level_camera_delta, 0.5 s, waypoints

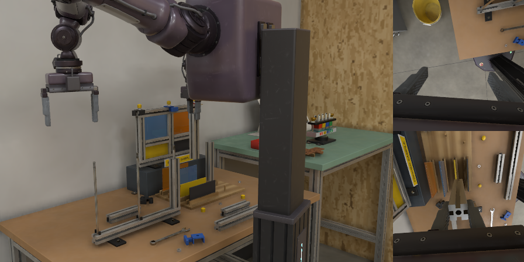R -11 263 1710, 0 100 0, 71 0 -71, 30. L -326 174 1090, 1 100 -1, 87 0 50, 110. Base. Camera 1344, 0 19 98, 100 1 0

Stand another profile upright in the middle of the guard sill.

R405400357499500500470 L499500499500500500500 B500500500
